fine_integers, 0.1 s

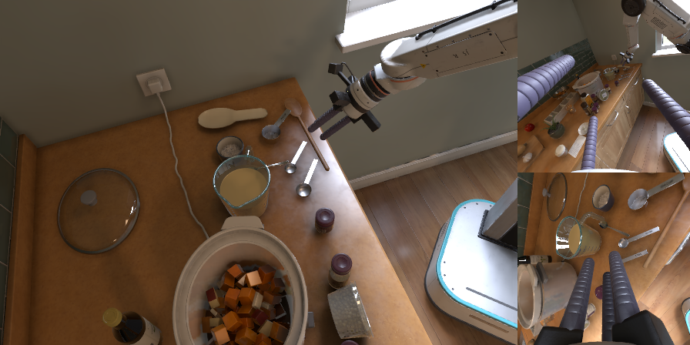R 342 -707 192, 34 -58 -74, -91 -41 -10, 28. L 584 106 503, -12 -99 -7, -99 13 -11, 116. Camera 911 -486 923, -45 -33 -83, -48 87 -9
34227,-70671,19229,22150,-14873,9377,2844,58433,10620,50347,11010,-13987,11665,11600

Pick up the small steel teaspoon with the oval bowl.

34259,-71388,17804,22467,-13317,9662,2844,58418,10636,50356,10998,-13997,11672,11600
